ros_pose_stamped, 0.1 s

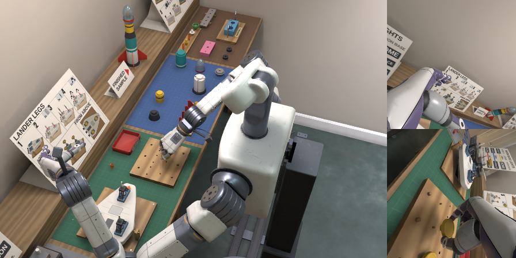R 435 -221 897, 44 -10 -89, 22 98 0, 22, tips 15 20 124, 15 71 125, 7 44 65, -10 41 58, -22 41 52. L 564 223 1358, 21 -94 -26, -93 -27 26, 96, tips 15 12 123, 21 -106 124, 4 -106 125, -13 -107 122, -28 -104 102. Camera -85 924 2364, 23 -65 -72, -94 -34 1
right_pose: {position: {x: 0.4349, y: -0.2208, z: 0.8974}, orientation: {x: 0.107, y: 0.967, z: -0.027, w: 0.232}}
right_gripper: {position: 0.0223}
right_thumb: {thumb_x: 0.0153, thumb_y: 0.0204, thumb_z: 0.1243}
right_index: {index_x: 0.0145, index_y: 0.0713, index_z: 0.1255}
right_middle: {middle_x: 0.0067, middle_y: 0.0440, middle_z: 0.0648}
right_ring: {ring_x: -0.0097, ring_y: 0.0411, ring_z: 0.0576}
right_little: {little_x: -0.0215, little_y: 0.0407, little_z: 0.0523}
left_pose: {position: {x: 0.5644, y: 0.2229, z: 1.3581}, orientation: {x: 0.678, y: -0.410, z: 0.419, w: 0.442}}
left_gripper: {position: 0.0960}
left_thumb: {thumb_x: 0.0150, thumb_y: 0.0120, thumb_z: 0.1231}
left_index: {index_x: 0.0211, index_y: -0.1056, index_z: 0.1242}
left_middle: {middle_x: 0.0040, middle_y: -0.1062, middle_z: 0.1253}
left_ring: {ring_x: -0.0126, ring_y: -0.1069, ring_z: 0.1215}
left_little: {little_x: -0.0282, little_y: -0.1044, little_z: 0.1022}

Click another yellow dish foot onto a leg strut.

right_pose: {position: {x: 0.4352, y: -0.2215, z: 0.8992}, orientation: {x: 0.107, y: 0.966, z: -0.027, w: 0.232}}
right_gripper: {position: 0.0077}
right_thumb: {thumb_x: 0.0161, thumb_y: 0.0351, thumb_z: 0.1212}
right_index: {index_x: 0.0165, index_y: 0.0564, index_z: 0.1223}
right_middle: {middle_x: 0.0067, middle_y: 0.0450, middle_z: 0.0628}
right_ring: {ring_x: -0.0098, ring_y: 0.0414, ring_z: 0.0570}
right_little: {little_x: -0.0212, little_y: 0.0409, little_z: 0.0520}
left_pose: {position: {x: 0.5645, y: 0.2228, z: 1.3581}, orientation: {x: 0.678, y: -0.410, z: 0.419, w: 0.442}}
